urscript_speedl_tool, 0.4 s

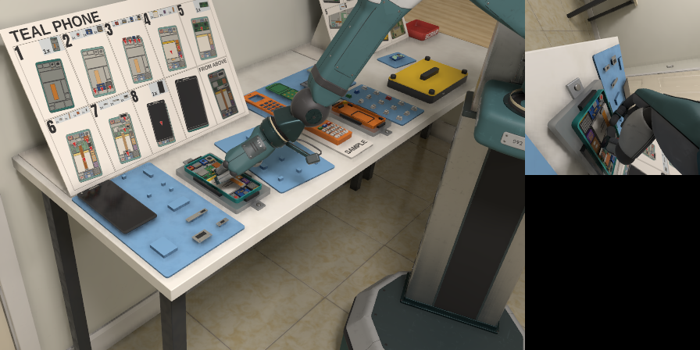R -32 680 940, -41 81 42, -71 0 -70, 0, tips 17 35 106, 19 54 108, 7 44 66. Base. Camera 1507, 4 58 81, 100 -7 0

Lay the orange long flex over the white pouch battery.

speedl(in_tool([0.011, 0.002, 0.015, 0.01, 0.02, 0.02]), a=5)
rq_move(253)
set_thumb([0.000, 0.000, 0.000])
set_index([0.000, 0.000, 0.000])
set_middle([0.000, 0.000, 0.000])
set_base([0.000, 0.000, 0.000])
